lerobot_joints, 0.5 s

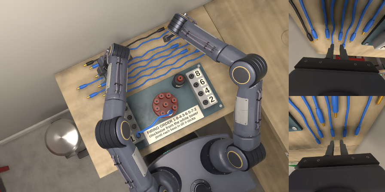R joints 1 53 12 63 -59 81 -65, 612 -292 71, 0 -48 -88, 100 1 0, 19. L joints -13 59 6 58 -52 85 -58, 608 176 68, 0 48 -88, -100 1 1, 19. Torso joints 513. Base. Camera 296 116 1138, 14 -7 -99, -44 -90 0
{"right_j1.pos": 1.4, "right_j2.pos": 52.9, "right_j3.pos": 12.2, "right_j4.pos": 62.7, "right_j5.pos": -59.3, "right_j6.pos": 81.1, "right_j7.pos": -65.1, "right_grip.pos": 17, "left_j1.pos": -12.7, "left_j2.pos": 59.0, "left_j3.pos": 6.2, "left_j4.pos": 58.4, "left_j5.pos": -51.6, "left_j6.pos": 85.0, "left_j7.pos": -58.3, "left_grip.pos": 17, "t1.pos": 513.2, "forward.pos": 0.0, "left.pos": 0.0, "turn_left.pos": 0.0}

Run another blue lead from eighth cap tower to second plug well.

{"right_j1.pos": -0.8, "right_j2.pos": 62.5, "right_j3.pos": 7.3, "right_j4.pos": 51.9, "right_j5.pos": -64.6, "right_j6.pos": 82.9, "right_j7.pos": -65.6, "right_grip.pos": 17, "left_j1.pos": -15.9, "left_j2.pos": 72.2, "left_j3.pos": 1.7, "left_j4.pos": 41.5, "left_j5.pos": -56.1, "left_j6.pos": 91.0, "left_j7.pos": -61.1, "left_grip.pos": 17, "t1.pos": 513.3, "forward.pos": -0.2, "left.pos": -0.1, "turn_left.pos": 0.0}
